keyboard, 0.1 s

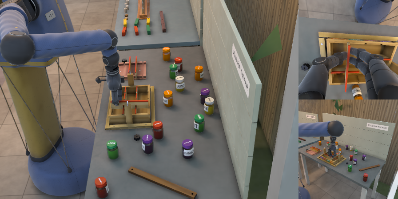R -232 1090 1549, -2 99 11, -1 -11 99, 0, tips 0 -12 175, 15 11 176, -15 11 177. Base. Camera 1185, -4 58 82, 100 6 0

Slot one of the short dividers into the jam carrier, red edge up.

> a1 f2 x1
